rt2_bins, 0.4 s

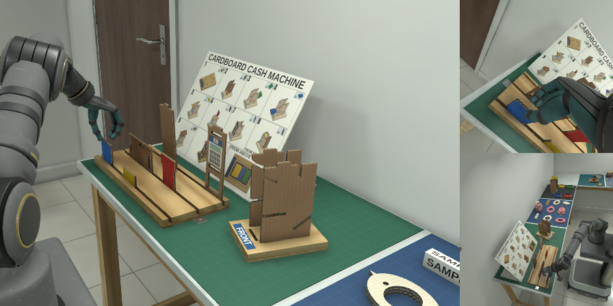R 379 505 72, 1 0 -100, 100 2 1, 17, tips 13 25 105, 18 54 105, 4 55 105. Base. Camera 34 -547 473, 52 76 -38, 83 -56 3

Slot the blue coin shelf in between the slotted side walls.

0 128 128 103 128 128 128 202 128 128 128 128 128 128 128 128 128 128 128 128
